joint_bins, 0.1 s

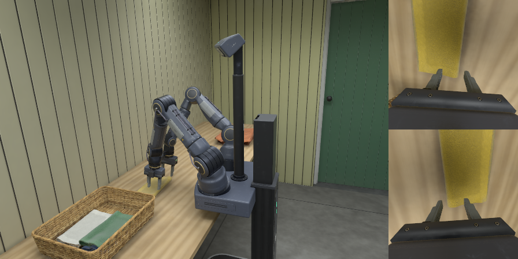R joints -6 48 6 108 -57 31 -33, 464 -116 864, 14 0 -99, 99 5 14, 52. L joints -29 53 -14 106 -27 24 -43, 456 65 864, 13 1 -99, -99 -4 -13, 53. Torso joints 570. Base. Camera -350 1312 1612, 38 -88 -28, -92 -38 -5

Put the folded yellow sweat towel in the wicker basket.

128 131 126 128 126 124 130 128 128 131 126 129 127 123 130 130 128 128 128 128
